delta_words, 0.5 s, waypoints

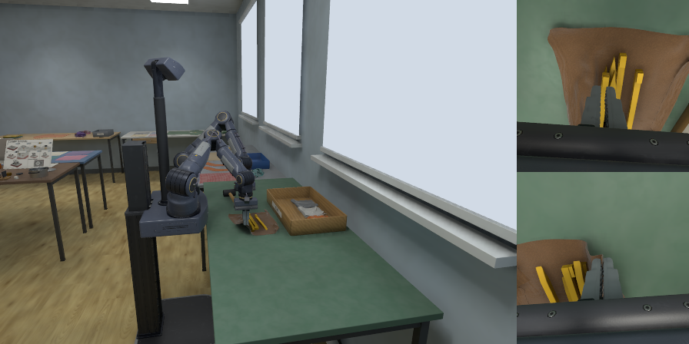R -62 622 1426, 0 100 0, -98 0 -20, 2. L -74 598 1630, 1 99 -14, 97 2 25, 5. Base. Camera 688, 0 25 97, 100 0 0

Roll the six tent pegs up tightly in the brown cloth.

R right 0 close 2 L right 58 down 7 near 26 tipnear 4 ccw 2 tipleft 1 close 5 B500500500
